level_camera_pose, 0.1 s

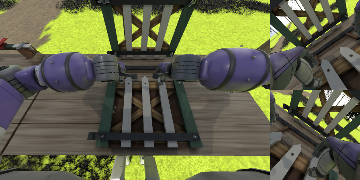R 133 392 291, -1 100 1, 1 -1 100, 41, tips 15 19 124, 23 75 126, 6 75 125, -10 40 66. L -68 393 292, 0 100 1, -1 1 -100, 41, tips 15 -19 124, 24 -75 126, 6 -75 125, -10 -40 66. Base. Head 0 60. Camera 1332, 0 87 50, 100 0 0
R533598323499600501501499600041t500500500i500500500m500500500r500500500 L483598323500600501499501400041t500500500i500500500m500500500r500500500 B500500500 E500500

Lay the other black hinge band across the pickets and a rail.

Lt500501500 E500499
